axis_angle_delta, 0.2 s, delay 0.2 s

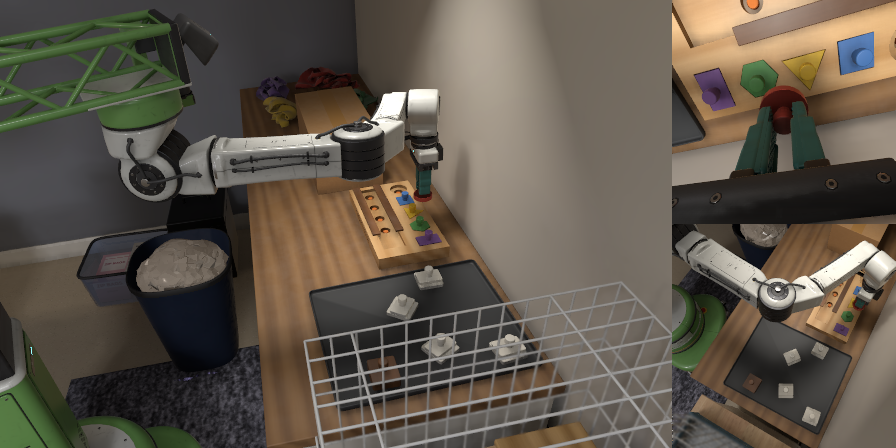R 955 5 136, 0 -1 -100, 39 92 -1, 18. Base. Camera 213 -928 852, 38 73 -57, 86 -50 -7

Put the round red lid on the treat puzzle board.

position: 2.4 9.9 -0.9; rotation: 0.28 -0.92 0.26 0.2; gripper: 0.0
